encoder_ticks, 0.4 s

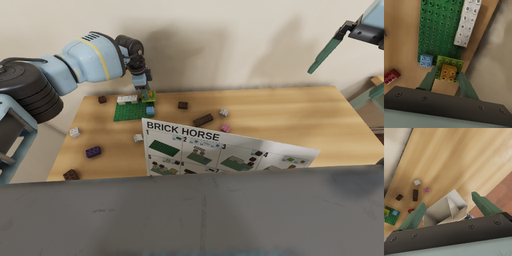R joints 134 68 -79 118 -71 110 -87, 400 -340 352, 0 0 -100, -65 -76 0, 110. L joints 110 17 -100 49 -87 76 -53, 658 184 74, 0 0 -100, 100 8 0, 51. Torso joints 403. Base. Head -3 60. Camera 181 -3 550, 50 -3 -87, -5 -100 0
3575,2826,1147,3385,1238,3301,1062,110,3304,2240,908,2607,1061,2918,1446,51,403,0,0,2048,2014,2734

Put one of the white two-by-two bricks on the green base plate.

3575,2826,1147,3385,1238,3302,1062,110,3358,2356,905,2756,1067,2944,1520,51,402,0,0,2048,2014,2734
